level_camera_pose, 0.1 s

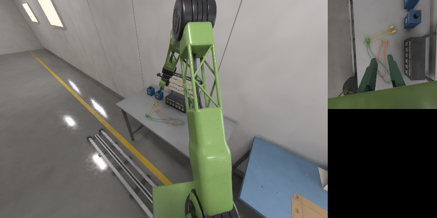R -25 552 901, -26 93 26, 47 -12 88, 27. Base. Head -7 41. Camera 895, 0 66 75, 100 0 0
R494638475474593526547488588027 B500500500 E500500

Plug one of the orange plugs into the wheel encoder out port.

R489642487470590530559493580027
